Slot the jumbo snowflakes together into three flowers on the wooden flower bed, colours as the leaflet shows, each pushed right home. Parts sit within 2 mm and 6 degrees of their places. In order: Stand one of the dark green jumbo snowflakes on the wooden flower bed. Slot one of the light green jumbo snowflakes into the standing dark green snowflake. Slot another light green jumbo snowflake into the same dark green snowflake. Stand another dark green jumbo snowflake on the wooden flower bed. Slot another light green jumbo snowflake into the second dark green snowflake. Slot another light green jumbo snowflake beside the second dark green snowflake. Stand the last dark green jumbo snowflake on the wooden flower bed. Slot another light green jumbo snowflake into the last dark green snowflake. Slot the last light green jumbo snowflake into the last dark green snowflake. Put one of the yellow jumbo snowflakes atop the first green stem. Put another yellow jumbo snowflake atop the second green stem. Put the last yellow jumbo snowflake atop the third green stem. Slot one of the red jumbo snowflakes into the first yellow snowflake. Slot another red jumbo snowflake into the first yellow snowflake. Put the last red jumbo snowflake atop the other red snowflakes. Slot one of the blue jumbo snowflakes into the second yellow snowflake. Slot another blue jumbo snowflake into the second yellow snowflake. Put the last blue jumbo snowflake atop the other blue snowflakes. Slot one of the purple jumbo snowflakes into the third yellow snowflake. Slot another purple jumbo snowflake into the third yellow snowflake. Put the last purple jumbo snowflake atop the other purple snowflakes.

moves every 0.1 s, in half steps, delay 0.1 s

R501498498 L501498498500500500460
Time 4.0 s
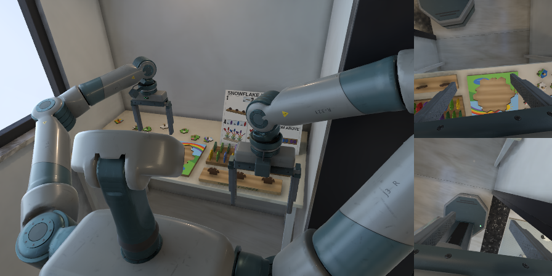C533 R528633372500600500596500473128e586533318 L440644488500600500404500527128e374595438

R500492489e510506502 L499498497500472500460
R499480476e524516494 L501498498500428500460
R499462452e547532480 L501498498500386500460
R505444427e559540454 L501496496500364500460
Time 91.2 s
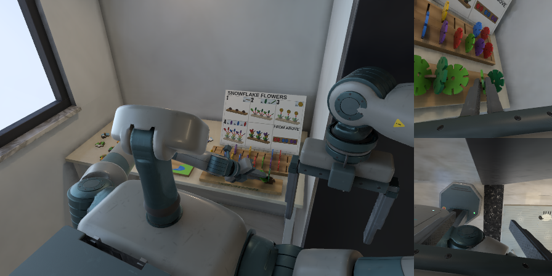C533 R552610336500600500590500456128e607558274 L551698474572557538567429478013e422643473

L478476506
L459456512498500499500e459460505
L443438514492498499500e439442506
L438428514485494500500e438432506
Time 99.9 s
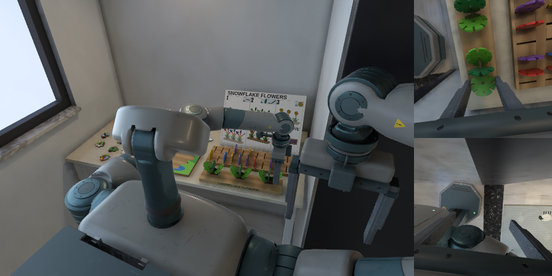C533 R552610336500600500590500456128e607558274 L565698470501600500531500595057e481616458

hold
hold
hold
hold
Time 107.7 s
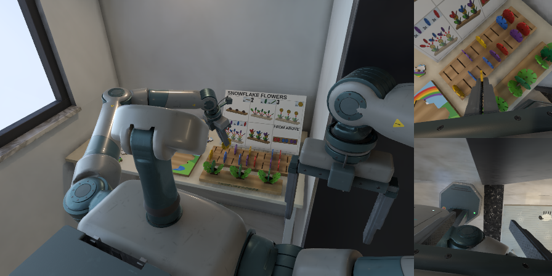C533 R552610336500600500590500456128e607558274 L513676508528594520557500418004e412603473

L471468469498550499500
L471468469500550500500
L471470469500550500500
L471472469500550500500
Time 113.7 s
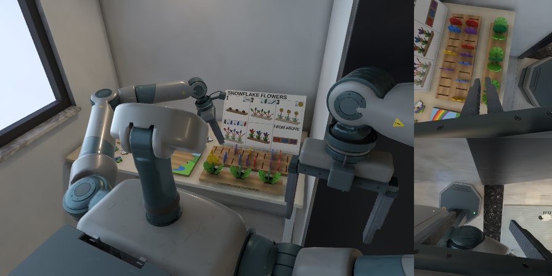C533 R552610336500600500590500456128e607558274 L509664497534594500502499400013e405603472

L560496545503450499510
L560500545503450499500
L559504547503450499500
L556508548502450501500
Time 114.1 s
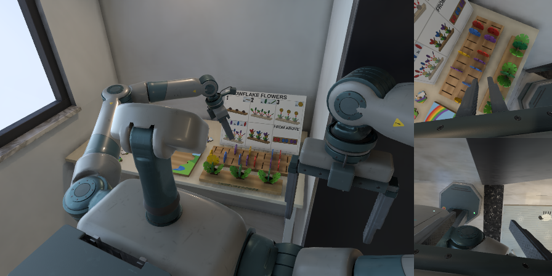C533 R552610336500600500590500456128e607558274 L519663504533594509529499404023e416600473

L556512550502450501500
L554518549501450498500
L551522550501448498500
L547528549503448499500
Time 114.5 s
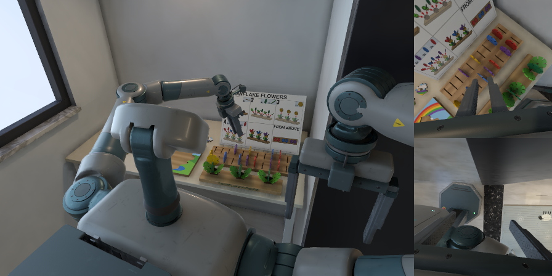C533 R552610336500600500590500456128e607558274 L529665512528594518554500416023e429599473

L546532548502450501500
L543538545502450501500
L539544543502450501500
L536548540503450499500
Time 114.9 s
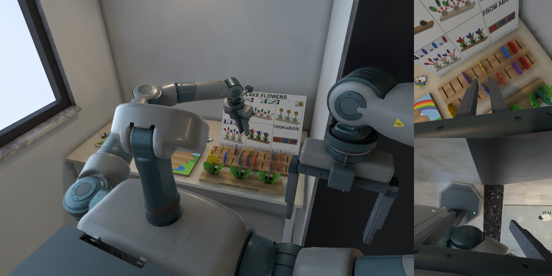C533 R552610336500600500590500456128e607558274 L537671520522594525576500435023e443602471

L530556538503450499500
L525566534503454499500
L519572527503458499500
L514576518503472499500
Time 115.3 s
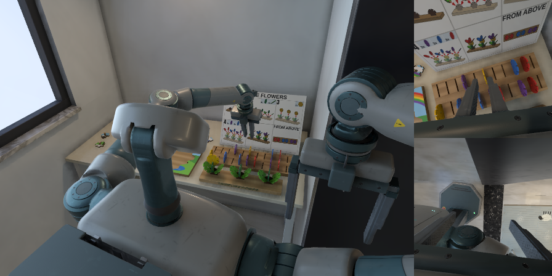C533 R552610336500600500590500456128e607558274 L542680526514594530591500458023e456607469

L506570511
L502552507
L499534502500498500500
L498516499
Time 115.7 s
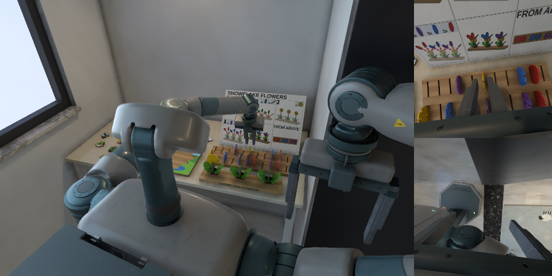C533 R552610336500600500590500456128e607558274 L544691529510594533595500469023e463614467

hold
hold
hold
hold
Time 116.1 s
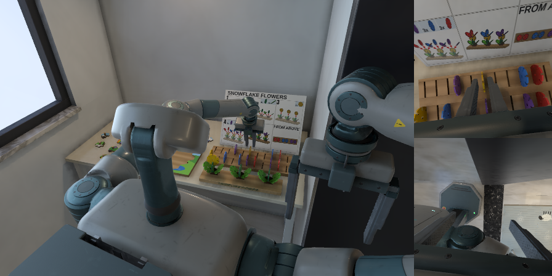C533 R552610336500600500590500456128e607558274 L545694529510594533595500470023e463616467

hold
L498518499e506510496
L496538499e508520497
L496554499
L496554499
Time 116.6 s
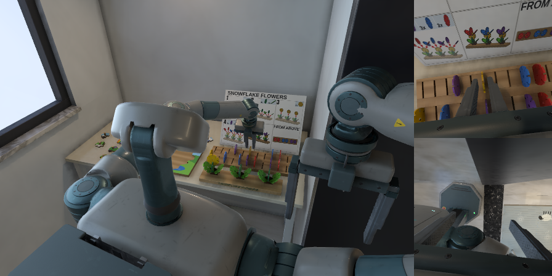C533 R552610336500600500590500456128e607557274 L544697529510594532595500470023e464617467

L498540499
L498524499
L498510499
hold
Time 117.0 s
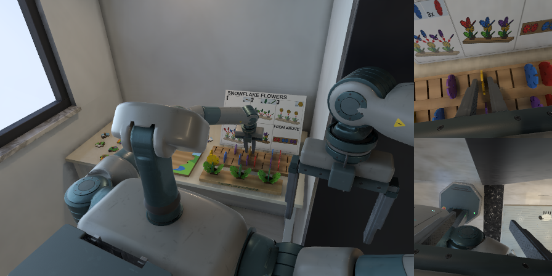C533 R552610336500600500590500456128e607557274 L545704529510594532595500470023e465621467

hold
L496498499500500500478
hold
hold
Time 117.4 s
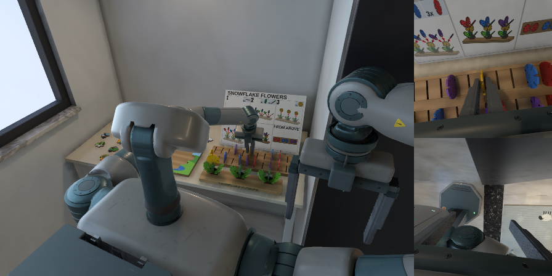C533 R552610336500600500590500456128e607557274 L545704529510594532595500470004e465621467

hold
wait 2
L498478499
L497454497
L494422487501496498500
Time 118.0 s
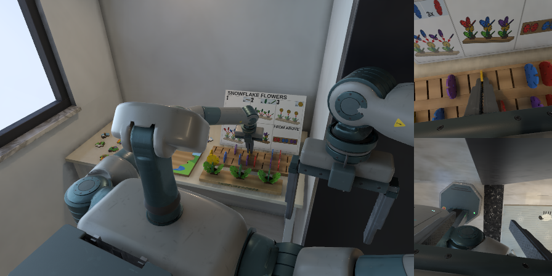C533 R552610336500600500590500456128e607557274 L544703529510594532595500470004e465621467

L489406474500492500500
L484412464500478500500
L483432457500466500500
L482450454500456500500
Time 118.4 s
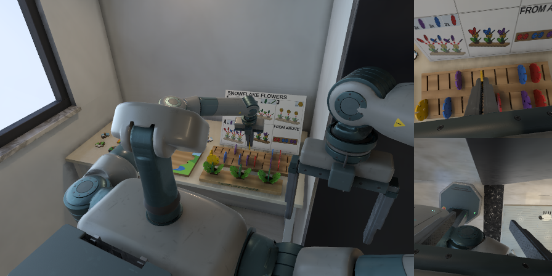C533 R552610336500600500590500456128e607557274 L543689525508594534597500476004e461612468

L482460454500452500500
L480464451497450501500
L479466451497450501500
L479468449497450501500
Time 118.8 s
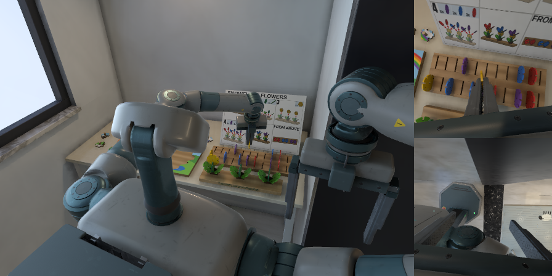C533 R552610336500600500590500456128e607557274 L541683518500594534600500502004e461605467

L479468449500450500500
L480468447500450500500
L479468449500448500500
L479468449500450500500
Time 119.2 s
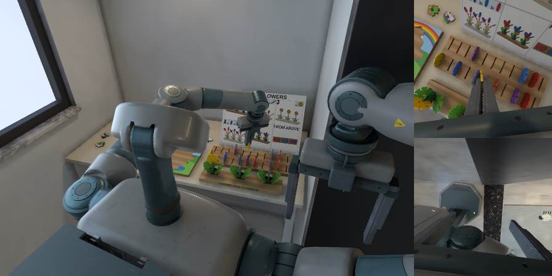C533 R552610336500600500590500456128e607557274 L538678510490594533595499530004e463601465

L479470449500450500500e520476487
L480470447499450502500e519474484
L480470447499450502500
L477470448499450502500
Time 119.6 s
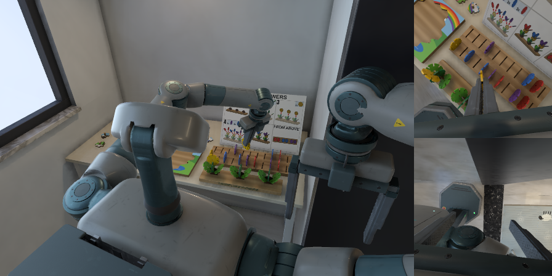C533 R552610336500600500590500456128e607557274 L535674502481594529583499555004e465596463

L477470448500450500500
L477470448500450500500
L477470448500450500500
L478472446498450499500
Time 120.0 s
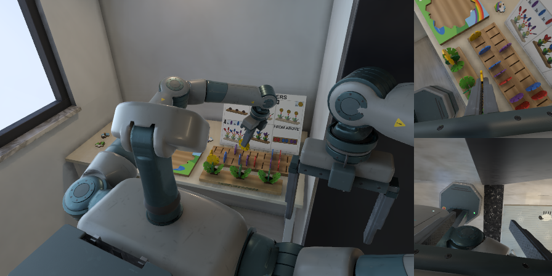C533 R552610336500600500590500456128e607557274 L532669494474594523565499576004e466592462

L477474448498450499500
L477484448498450499500
L478498453499454502500
L484526464499466502500
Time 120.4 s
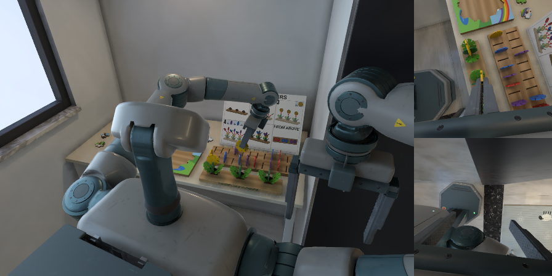C533 R552610336500600500590500456128e607557274 L529666485469594515541499591004e466590461

L489548479
L493554491
L497546497
L496532499
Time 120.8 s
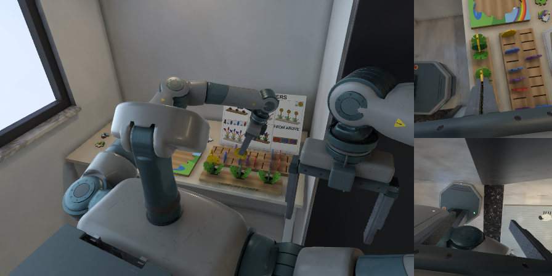C533 R552610336500600500590500456128e607557274 L527673482467594511530500595004e467592462

L496522499
hold
L498504499
hold
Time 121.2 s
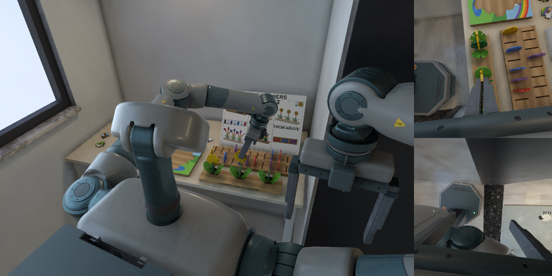C533 R552610336500600500590500456128e607557274 L527676482467594511530500595004e467595462

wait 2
L496508499499500497500
L496518499500500496500
L496528499
L496532499
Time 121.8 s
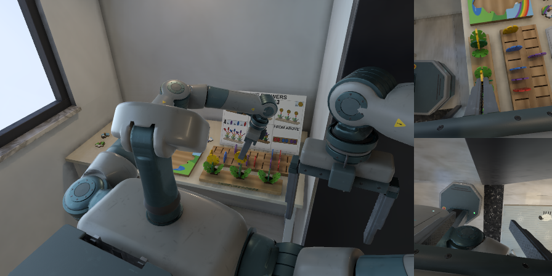C533 R552610336500600500590500456128e607557274 L527678482468594510530500595004e466596463

L496534499
L496532499
L498522499
hold
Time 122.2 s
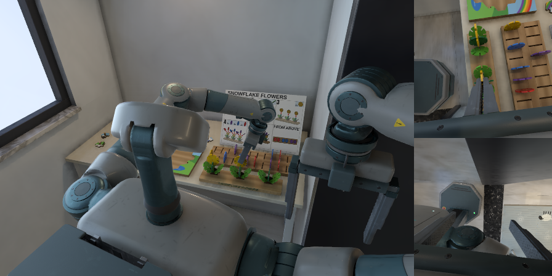C533 R552610336500600500590500456128e607557274 L527683482469594511531500595004e466599464

hold
hold
hold
hold
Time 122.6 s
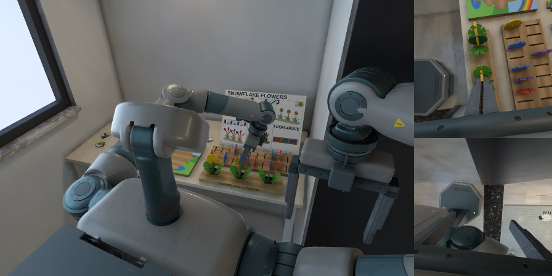C533 R552610336500600500590500456128e607557274 L527685482469594511531500595004e466600464

L498506499
L498514499
L498514499
hold
L498506499
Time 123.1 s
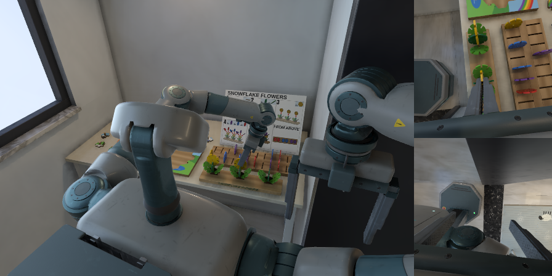C533 R552610336500600500590500456128e607557274 L527686482468594511530500595004e467600464

hold
hold
L498502499
L498500499499500497514
L498498499499500497509
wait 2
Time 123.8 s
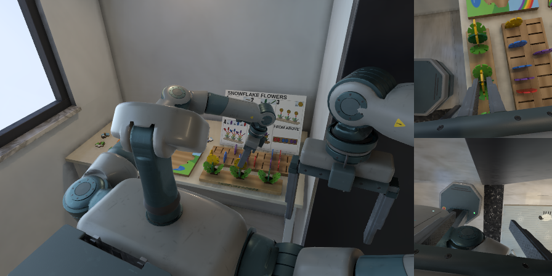C533 R552610336500600500590500456128e607557274 L527686482469594510530500595014e466601464

hold
L496496499
L496492499
L498468499
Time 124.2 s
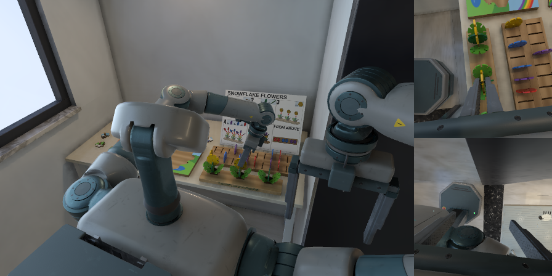C533 R552610336500600500590500456128e607557274 L527686482469595510530500595013e466600464

L496440500500502500500
L491410507502506501500
L482396512502514501500
L475402520506526502500
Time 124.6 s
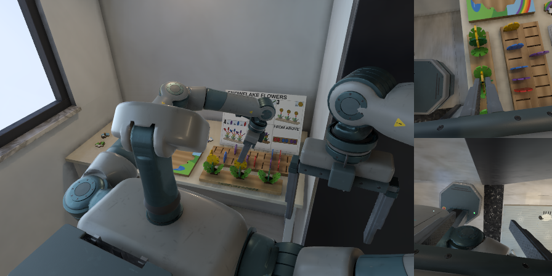C533 R552610336500600500590500456128e607557274 L527679482469595511531500595013e465596464

L468416526507538505500
L464432531509544506500
L458442535509548506500
L453452542509550506500
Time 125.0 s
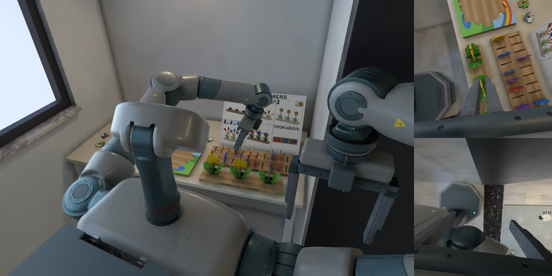C533 R552610336500600500590500456128e607557274 L523664486470594519547497588013e459587463

L448460544509550506510
L446470550509550506500
L445480552509548504500
L445490553509548504500e420488512
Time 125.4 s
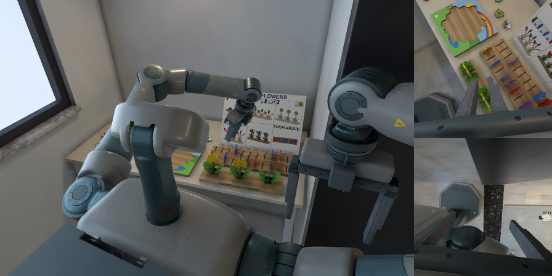C533 R552610336500600500590500456128e607557274 L515658493475592531570495571023e449582464

L443500553509548504500
L443510551509550506500
L446520550509550506500
L450530549509550506500
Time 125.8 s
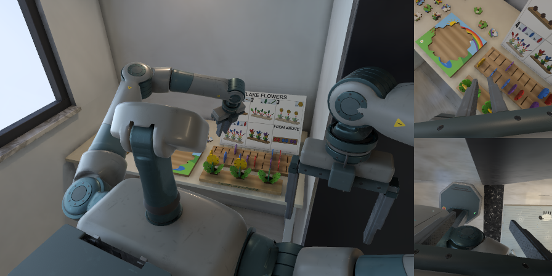C533 R552610336500600500590500456128e607557274 L507657502483589542587494549023e435580466

L454540546509550504500
L459546544509550504500
L462552541507550503500
L468558537509550506500
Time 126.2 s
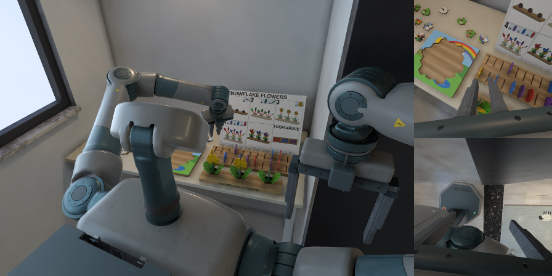C533 R552610336500600500590500456128e607557274 L499663510493587550597495523023e422584469

L472562534509550506500e437540507
L477566530509550504500e442540505
L483568528509548504500
L485576526507546503500
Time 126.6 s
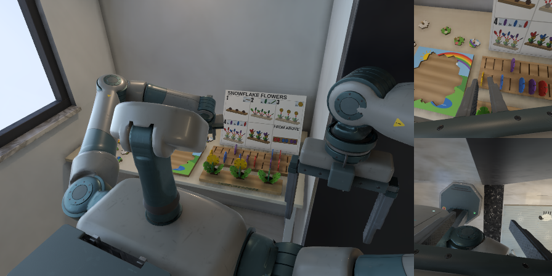C533 R552610336500600500590500456128e607557274 L495673516505584554600497495023e411591470

L490580526507542503500
L495578524506528502500
L499570519e501542509
L501552513
